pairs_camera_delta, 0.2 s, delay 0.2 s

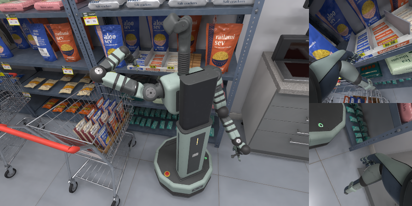R 646 406 1310, 26 80 54, -3 -55 83, 81, tips 13 -10 103, 18 89 104, 3 90 105, -11 90 102. L -138 -275 1278, 31 63 71, 18 70 -70, 81, tips 13 9 104, 18 -87 104, 4 -89 105, -11 -89 102. Base. Camera 1631, -8 -74 -67

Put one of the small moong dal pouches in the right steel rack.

R: position x=+0 y=+0 z=+0 | L: position x=-42 y=+28 z=+0 rotation rx=+1.7 ry=+5.7 rz=-6.6 grip=-31 thumb thumb_x=+0 thumb_y=-21 thumb_z=+1 index index_x=+0 index_y=+19 index_z=+1 middle middle_x=+0 middle_y=+16 middle_z=+0 ring ring_x=+0 ring_y=+16 ring_z=+0
